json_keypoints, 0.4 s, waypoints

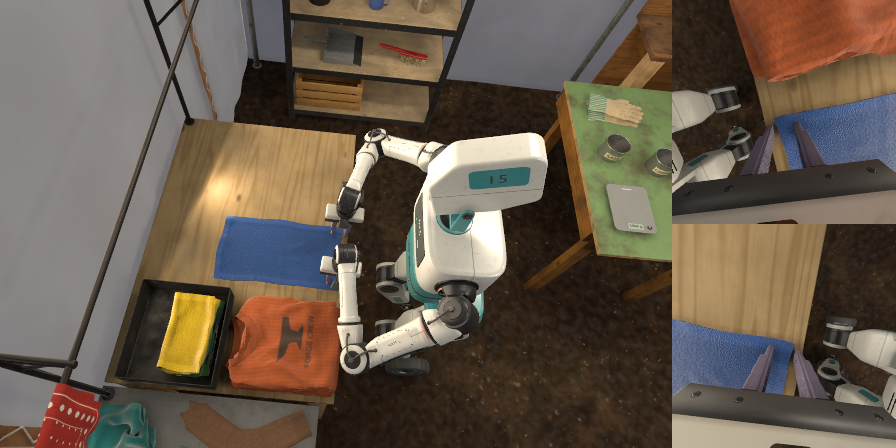R 362 -143 814, 7 0 -100, -100 3 -7, 37. L 366 52 814, 7 0 -100, 99 -8 7, 37. Base. Camera 417 586 2304, -2 -46 -89, -100 -6 6
{"right": {"points": [354.5, -142.8, 933.9, 390.7, -144.1, 816.0, 333.9, -142.2, 812.3]}, "left": {"points": [357.8, 52.9, 934.0, 394.3, 50.2, 816.2, 337.6, 54.7, 812.3]}, "base": [0.0, 0.0, 0.000]}

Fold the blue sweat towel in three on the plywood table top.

{"right": {"points": [354.5, -142.8, 932.9, 389.3, -144.1, 814.9, 335.4, -142.3, 811.3]}, "left": {"points": [357.8, 52.9, 932.9, 392.9, 50.3, 815.0, 339.2, 54.6, 811.3]}}
